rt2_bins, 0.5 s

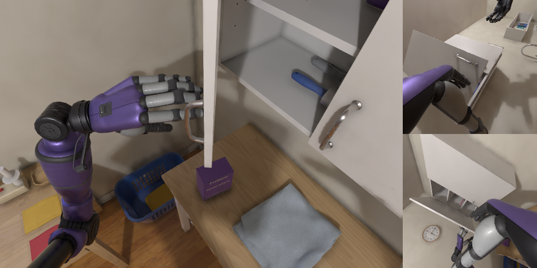R 487 -35 1612, -27 96 11, 96 28 -6, 168, tips 26 -19 216, 37 182 218, 7 183 219, -22 184 213, -49 181 180. L 661 576 1401, 86 -18 -47, -30 57 -76, 163, tips 27 14 217, 36 -173 221, 7 -178 220, -22 -179 213, -49 -178 182. Camera 448 161 1919, 35 51 -79, 81 -58 -1

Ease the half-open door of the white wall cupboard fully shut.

0 128 128 128 128 128 128 0 128 128 128 128 128 128 128 128 128 128 128 128 128 128 128 161 103 128 128 128 128 3 128 128 128 128 131 129 128 128 128 128 128 128 128 128 128
